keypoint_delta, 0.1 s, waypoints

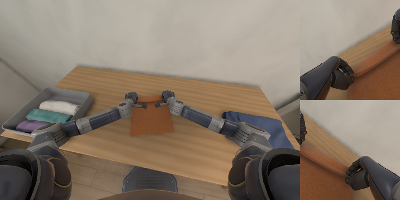R 101 591 472, -12 93 35, -5 -36 93, 5, tips 16 38 124, 21 58 125, 4 59 125, -13 57 122, -28 59 109. L -104 591 458, 8 93 36, 3 36 -93, 4, tips 16 -40 123, 21 -60 126, 4 -60 125, -13 -55 122, -28 -57 109. Base. Head 0 52. Camera 1425, 0 79 62, 100 0 0

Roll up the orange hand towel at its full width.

R499496510502507469501507488t500494501i500504500m500503501r500505500l501505500 L499497511501503483501509475t499500500i500502499m501504498r500499500l500500500 B500500500 E501500
